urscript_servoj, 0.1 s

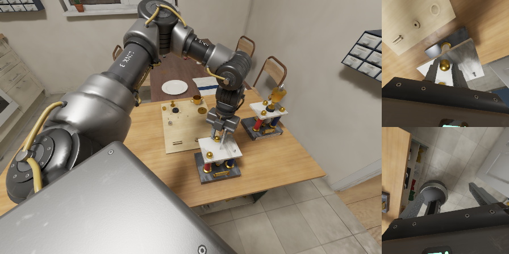R joints 127 40 -129 101 -72 25 146, 528 -353 264, 0 0 -100, 0 -100 0, 110. L joints 109 29 -116 112 -68 16 0, 464 209 161, -12 -2 -99, 16 -99 0, 32. Torso joints 763. Base. Head 41 48. Camera 110 50 637, 51 44 -74, 65 -76 0
servoj([2.2124, 0.6900, -2.2443, 1.7560, -1.2540, 0.4300, 2.5395]) # right
rq_move(0) # right
servoj([1.8937, 0.5037, -2.0309, 1.9579, -1.1901, 0.2746, 0.0034]) # left
rq_move(180) # left
set_torso([0.763])
set_base([0.000, 0.000, 0.0000])
set_head([0.7110, 0.8344])

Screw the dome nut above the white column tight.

servoj([2.2129, 0.6888, -2.2435, 1.7567, -1.2543, 0.4305, 2.5414]) # right
servoj([1.8753, 0.5640, -1.9976, 1.9859, -1.1722, 0.2419, 0.5010]) # left
rq_move(169) # left
set_base([0.000, 0.000, 0.0003])
